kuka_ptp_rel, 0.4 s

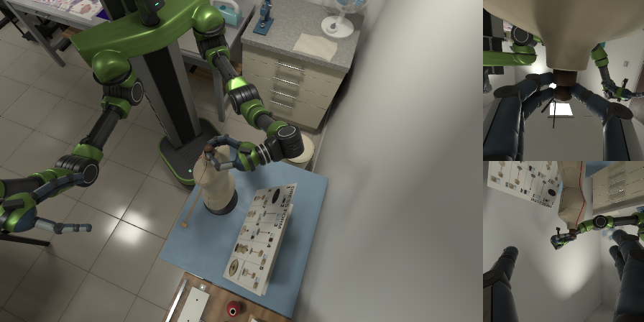R joints 51 85 70 77 -103 -139, 554 -486 1328, 23 85 -47, -97 22 -9, 126, tips 0 -73 146, 12 72 147, -12 71 147. L joints -14 88 35 82 -95 -155, 608 -133 1270, -80 -56 -20, 58 -82 0, 18, tips 0 16 143, 12 -20 147, -12 -18 146. Torso joints 392. Base. Camera 928 -276 1921, -33 27 -91, 62 79 1

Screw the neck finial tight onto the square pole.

L: PTP_REL {A1 -0.01, A2 -0.02, A3 0.06, A4 0.00, A5 0.00, A6 0.03}
L: GRIP(21.0)
L: SET_thumb({thumb_x 0.0, thumb_y 21.3, thumb_z 7.6})
L: SET_index({index_x 0.0, index_y -23.6, index_z 8.5})
L: SET_middle({middle_x 0.0, middle_y -20.4, middle_z 7.2})
